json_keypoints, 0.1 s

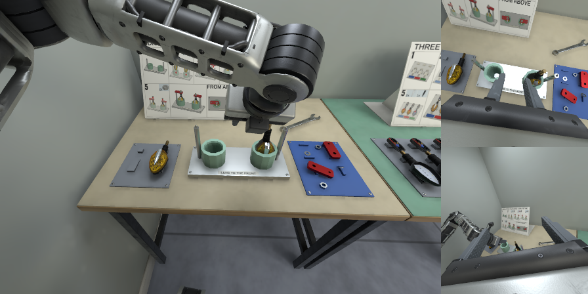R 347 -312 453, 73 68 -7, 68 -73 -5, 110. L 447 1 192, 61 15 -78, 11 -99 -10, 39. Base. Head 8 44. Camera 121 12 422, 71 10 -70, 14 -99 0
{"right": {"points": [259.2, -394.2, 461.3, 302.5, -264.9, 456.3, 390.8, -360.1, 449.6]}, "left": {"points": [374.7, -17.5, 285.8, 450.7, -28.5, 189.1, 444.1, 29.6, 195.1]}, "base": [0.0, 0.0, 0.000], "head": [0.145, 0.769]}

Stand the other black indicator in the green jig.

{"right": {"points": [259.2, -394.3, 461.2, 302.7, -265.1, 456.3, 390.8, -360.4, 449.5]}, "left": {"points": [393.8, 41.3, 317.3, 438.3, 28.9, 202.7, 441.2, 86.7, 212.6]}, "base": [-0.2, 0.0, 0.000], "head": [0.142, 0.768]}
